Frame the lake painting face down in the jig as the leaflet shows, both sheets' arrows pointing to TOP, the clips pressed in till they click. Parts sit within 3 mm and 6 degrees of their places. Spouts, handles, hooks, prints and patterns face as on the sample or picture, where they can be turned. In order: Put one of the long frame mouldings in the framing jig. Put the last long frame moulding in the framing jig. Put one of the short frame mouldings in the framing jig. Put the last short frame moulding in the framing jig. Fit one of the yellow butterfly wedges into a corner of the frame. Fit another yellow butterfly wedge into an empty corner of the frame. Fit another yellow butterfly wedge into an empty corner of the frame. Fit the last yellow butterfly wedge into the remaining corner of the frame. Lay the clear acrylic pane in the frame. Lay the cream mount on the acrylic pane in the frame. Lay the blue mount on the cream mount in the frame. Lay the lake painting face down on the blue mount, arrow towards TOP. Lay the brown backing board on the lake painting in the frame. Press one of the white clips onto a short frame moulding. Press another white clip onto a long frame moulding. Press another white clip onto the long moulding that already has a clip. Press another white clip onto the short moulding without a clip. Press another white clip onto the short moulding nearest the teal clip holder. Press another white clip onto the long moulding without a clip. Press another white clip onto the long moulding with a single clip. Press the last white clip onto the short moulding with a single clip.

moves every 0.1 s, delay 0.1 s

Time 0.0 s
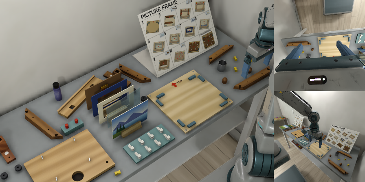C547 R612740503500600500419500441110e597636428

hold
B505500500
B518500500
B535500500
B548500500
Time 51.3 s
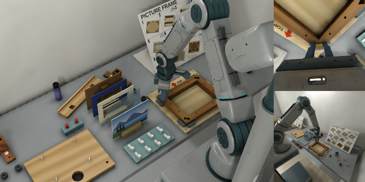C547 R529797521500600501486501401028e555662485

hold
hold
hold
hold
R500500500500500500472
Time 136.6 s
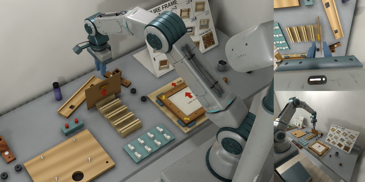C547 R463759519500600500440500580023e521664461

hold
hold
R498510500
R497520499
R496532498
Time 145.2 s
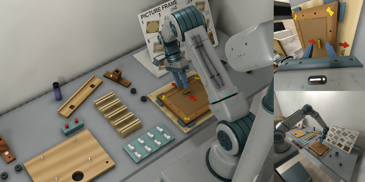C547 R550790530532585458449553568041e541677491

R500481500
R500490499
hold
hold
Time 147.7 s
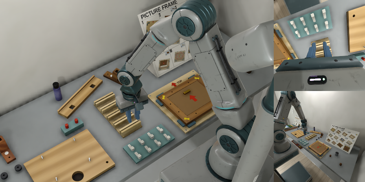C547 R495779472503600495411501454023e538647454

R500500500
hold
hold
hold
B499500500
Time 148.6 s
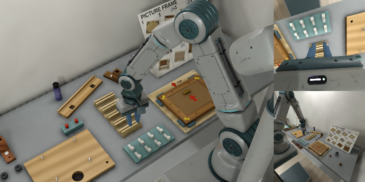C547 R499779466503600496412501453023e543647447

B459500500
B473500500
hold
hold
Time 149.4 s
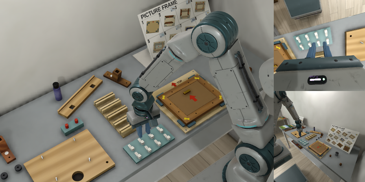C547 R506779456503600496412501453023e550647438

R499510496501498501500
R498520491501495501500
R496533486502492501500
R494538484502491502500
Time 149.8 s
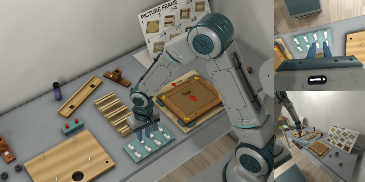C547 R505786453502600497415501448023e545650439

R495535484502491502500
R497526488502493502500
R498514494
hold
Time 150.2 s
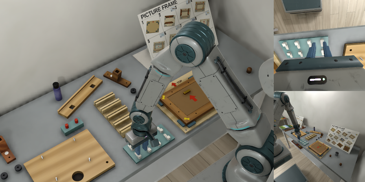C547 R504797448500600500420500440023e536656438

hold
hold
hold
R497505498
R495510497
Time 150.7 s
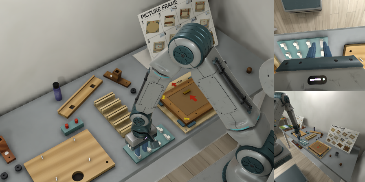C547 R503797448500600500420500440023e535657438

R495514497
R498513498500501500500
R500508499
hold
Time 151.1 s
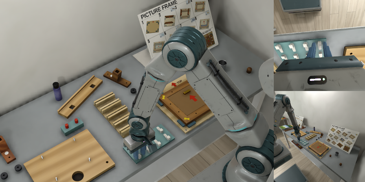C547 R502802447500600500420500440023e531660438

hold
hold
R500500500500500500477
hold
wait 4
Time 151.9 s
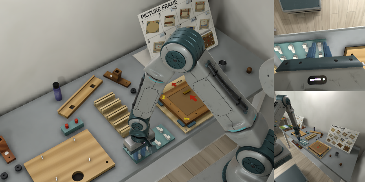C547 R502802447500600500420500441018e531660438

hold
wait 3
R501490501
R503480503500502500500
R511474514500511500500
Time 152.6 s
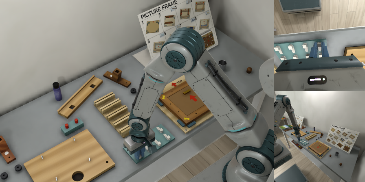C547 R502800447500600500420500441012e534658437

R520477525500521500500
R526483534500529500500
R528489535500531500500
R529494536500531500500
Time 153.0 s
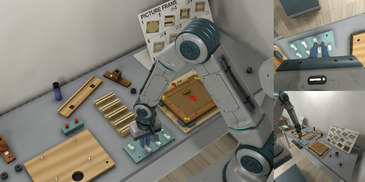C547 R510792457500600500406500467012e543652440

R529497537500531500500
R529498537500531500500
R529498537500530499500
R529498536500530499500
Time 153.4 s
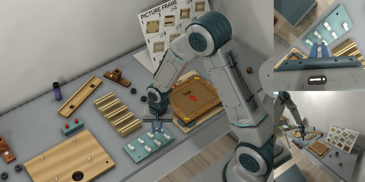C547 R522790472500600500400500510012e550652446

R529499536500531500500
R529501537501531500500
R528503537501531500500
R527506535500530500500
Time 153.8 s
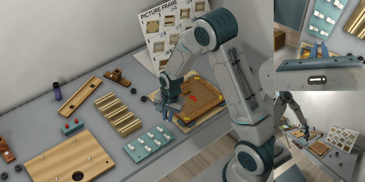C547 R533790487500600500413500550012e554653452

R526507533500528500500
R522507527500522500500
R515505519501516500500
R508503510
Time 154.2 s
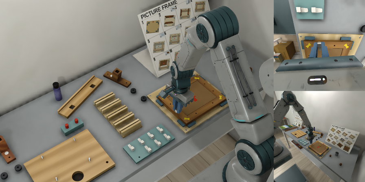C547 R543793499500600500436500577012e556657458

R503501504500503500500
hold
hold
hold
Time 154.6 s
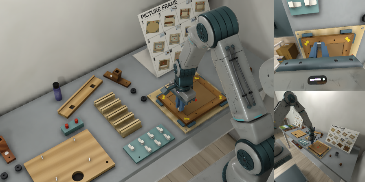C547 R544793501500600500440500580012e556657459

R499504499
R499508500
R499509500
R499507500
R500503500
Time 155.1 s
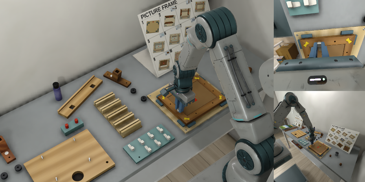C547 R544796501500600500440500580012e555659461

hold
hold
R500500500
hold
R500503500
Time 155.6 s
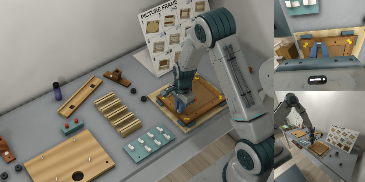C547 R544797501500600500440500580012e555659461

R500509500
R500512500
R500515500
hold
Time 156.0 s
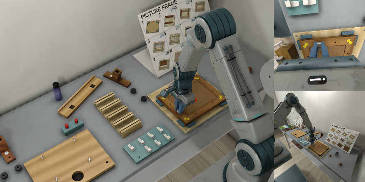C547 R544797501500600500440500580012e555660462

R500511500
R500507500e502504504
R500504500e502501502
R500502500e502500501
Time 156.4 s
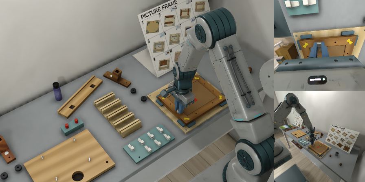C547 R544797501500600500440500580012e556660462

Re500500501
hold
hold
hold
R500502500500500500511
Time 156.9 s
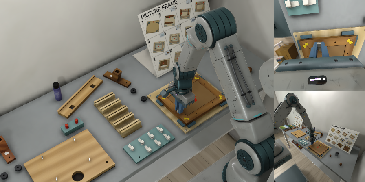C547 R544797501500600500440500580012e556660462

hold
hold
hold
hold
hold
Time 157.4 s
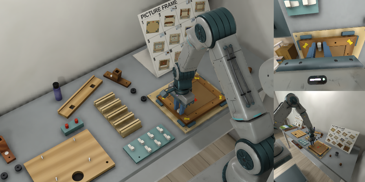C547 R544798501500600500440500580023e556660462

R500493500
R500487500
R500489499
hold
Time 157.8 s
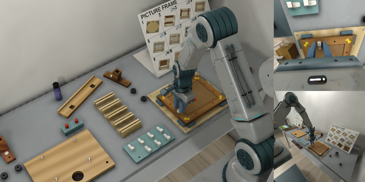C547 R544794500500600500440500580023e556658460

R500500500
hold
hold
R500500500500500500477
hold
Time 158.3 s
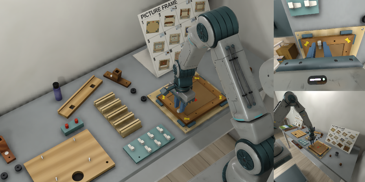C547 R544794500500600500440500580023e556658460

hold
hold
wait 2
R500503500
R500508500
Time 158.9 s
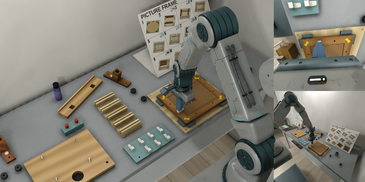C547 R544794500500600500440500580000e556658460

R500512500
R500512500
R500514500
R500516500
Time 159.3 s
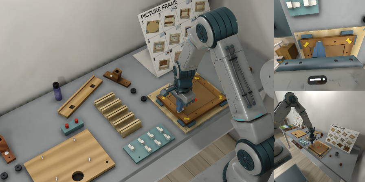C547 R544796500500600501440499580000e556659461

R500518500
hold
hold
R500507501499500499523
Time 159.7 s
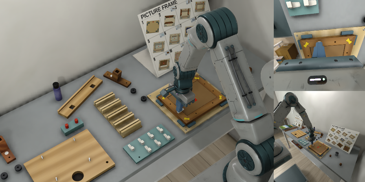C547 R544796500500600501440499580000e556659461

R499497499
R492487488
R484478475
R476482463
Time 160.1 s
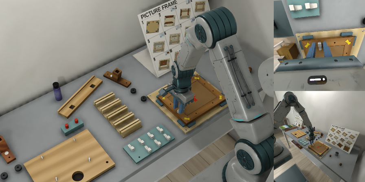C547 R541792496500600500440500580023e554655455

R471493458
R470501455500500500500
R469503454
R470506454
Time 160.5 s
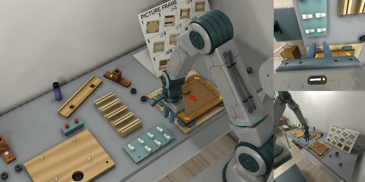C547 R529790479500600500440500580023e547652444

R470508455
R471511457
R473512461
R479512469
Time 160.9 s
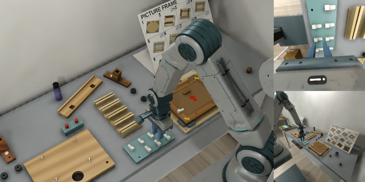C547 R517794461500600500440500580023e538653435

R485510478
R492506489
hold
hold
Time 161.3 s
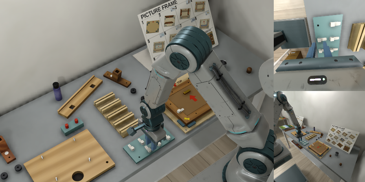C547 R513797455500600500440500580023e534655432

R501500500
hold
R499503499
R496508498
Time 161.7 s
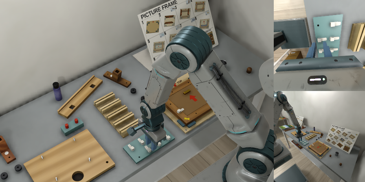C547 R513797455500600500440500580023e534655433

R495512497
R496514498
R499510499
R500506500
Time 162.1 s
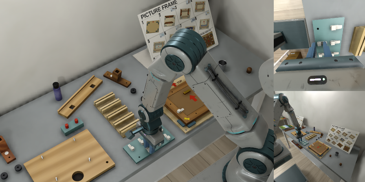C547 R512802455500600500440500580023e530659435

hold
R500500500
hold
R500500500500500500477
R500500500
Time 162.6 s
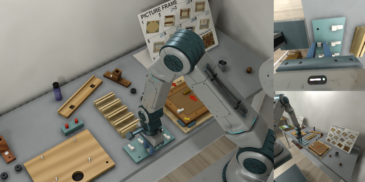C547 R512803454500600500440500580012e530659435

hold
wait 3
R501490500
R503481503
R513475512
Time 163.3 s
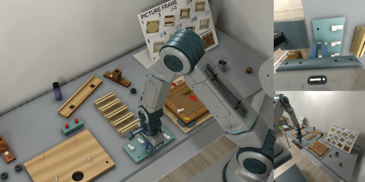C547 R512800455500600500440500580012e532657433

R525477522
R535482530e532485518
R540488534
R541494536
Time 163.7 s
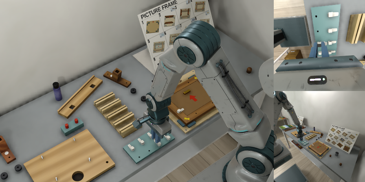C547 R522792464500600500440500580012e544651438

R540496536
R541497536
R541498536
R541500536
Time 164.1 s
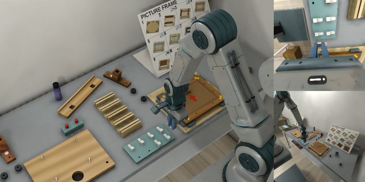C547 R539790478500600500440500580012e555650448

R540503536
R539506534
R536507532
R529507525
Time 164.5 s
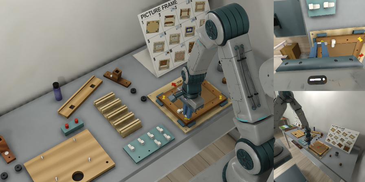C547 R555792492500600500440500580012e564653458

R520505518
R510503509
R504501503
hold
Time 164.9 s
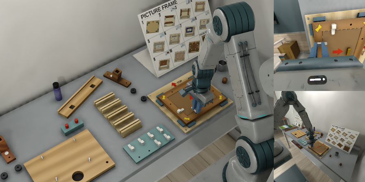C547 R562793499500600500440500580012e568654461

R500500500
hold
R500502500
R500506500
R500509500
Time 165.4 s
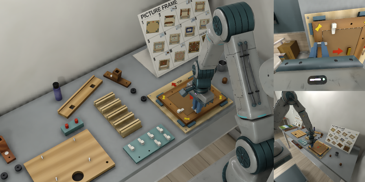C547 R562794499500600500440500580012e567655462

R500509500
hold
R500503500
hold
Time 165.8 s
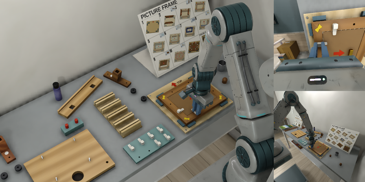C547 R562797499500600500440500580012e567657464

hold
hold
R500504500
R500509500
R500511500
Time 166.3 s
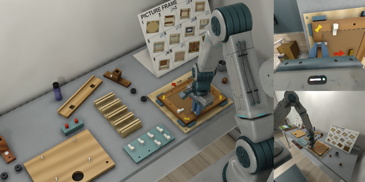C547 R562797499500600500440500580012e567657464

R500515500
R500517500
R500519500
hold
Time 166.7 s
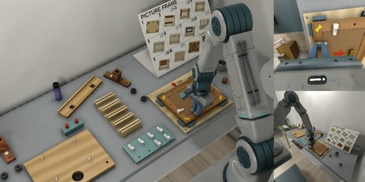C547 R562798499500600500440500580012e567657465

R500518500
R500514500
R500510500
R500506500
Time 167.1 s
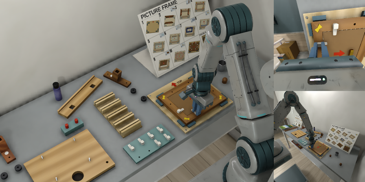C547 R562798499500600500440500580012e567657465

R500502500
hold
hold
R500502500500500500511
hold
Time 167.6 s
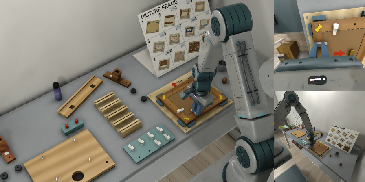C547 R562798499500600500440500580012e567657464

hold
hold
hold
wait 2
R500500500
